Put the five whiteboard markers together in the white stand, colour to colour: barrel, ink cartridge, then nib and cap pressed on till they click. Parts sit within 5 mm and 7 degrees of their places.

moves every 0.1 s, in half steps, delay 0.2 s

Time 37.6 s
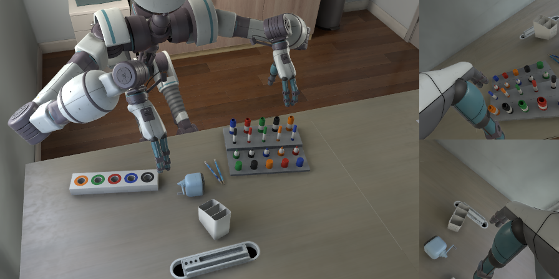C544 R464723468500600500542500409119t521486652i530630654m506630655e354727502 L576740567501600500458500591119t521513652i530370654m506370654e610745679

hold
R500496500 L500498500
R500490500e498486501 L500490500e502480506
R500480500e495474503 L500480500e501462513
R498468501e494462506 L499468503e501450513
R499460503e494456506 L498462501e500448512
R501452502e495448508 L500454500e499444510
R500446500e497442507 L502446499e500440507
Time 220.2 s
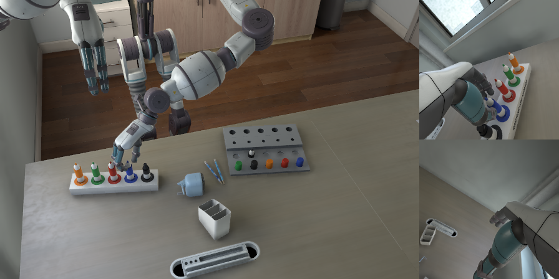C544 R437638456501600500526500403119t521486652i530630654m506630655e338640522 L435762490493599487563515576031t521467653i534416654m509415654e548677575

L504404502e521432491
L527404509e537426502
L563432521502500499500e561436525
L598472530e579456545
L614504533504500500500
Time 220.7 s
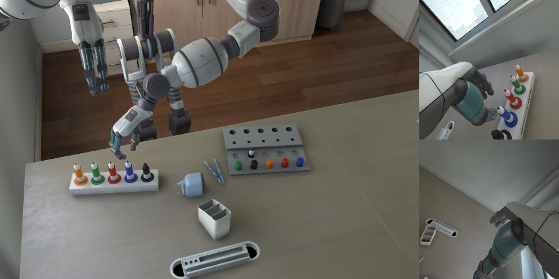C544 R436638456501600500526500403119t521486652i530630654m506630655e338640522 L438743491493599486563515576031t521467653i534416654m509416654e556663576

L617524534
L614530533504500500500
L613534535e567484564
L613534535504500500500
L613532532
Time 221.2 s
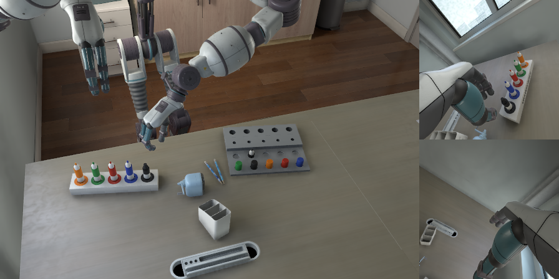C544 R437638456501600500526500403119t521486652i530630654m506630655e338640522 L466745500493599488563513576031t521467653i534416654m509416654e576659591

L613534535504500500500
L613534535e547470555
L614532533503500498500
L613532535503500498500
L613534535
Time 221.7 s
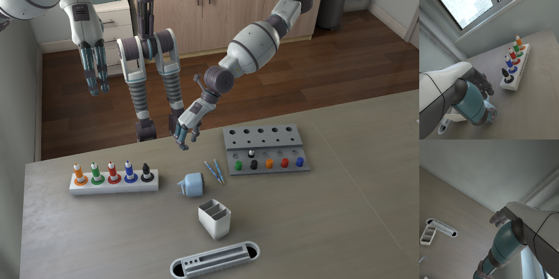C544 R437638456501600500526500403119t521486652i530630654m506630655e338640522 L494753509494599490563512576031t521467653i534416654m509416654e589653607

L612532533504500500500e534488557
L613532532e538522573
L613534532504500500500e538538581
L614534533503500498500e532536579
L612534533e526536574
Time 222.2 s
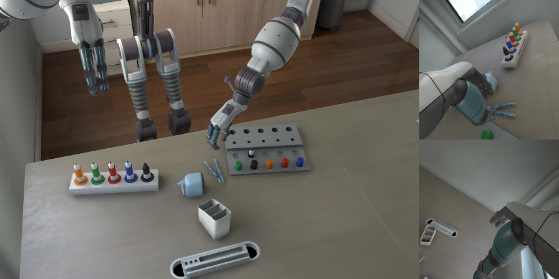C544 R437639456501600500526500403119t521486652i530630654m506630655e338640522 L522761518494600492564510577031t521467653i534416654m509416654e598653623

L604538533502500499500e521540570
L585540529
L560536519502500499500
L533526507
hold
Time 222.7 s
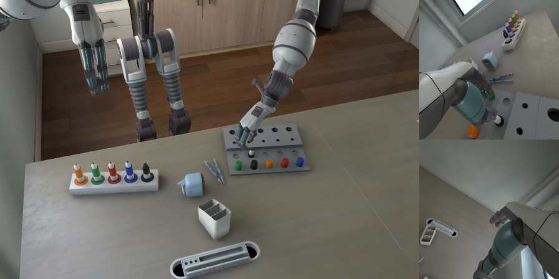C544 R437639456501600500526500403119t521486652i530630654m506630655e338640522 L547770526495600494564508577031t521467653i534416654m509416654e602662639

L502504499
hold
hold
L500526500t500499500i500501500m500501500
L500548500t500496500i500504500m500505500
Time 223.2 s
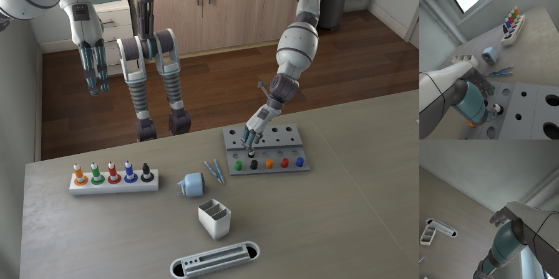C544 R437638456501600500526500403119t521486652i530630654m506630655e338640522 L550773527495600495564507577031t521467653i534416654m509416654e602664640

L499556503i500505500
L502540499t500497500i500505500m500505500e492518491
L500520500t500497500i500505500m500505500e495506492
Lt500497500i500505500m500505500e497500495
Lt500497500i500505500m500505500
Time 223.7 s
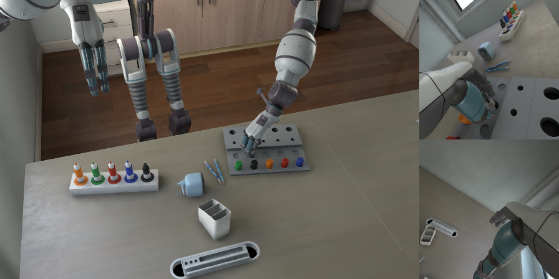C544 R437638455501600500526500403119t521486652i530630654m506630655e338640522 L550783527495600495564507577022t521463653i534422655m509422654e600669638

Lt500497500i500505500m500505500
Lt500497500i500505500m500505500
L500502500t500501500i500505500m500500499
hold
Lt500491498i499503499m499506498
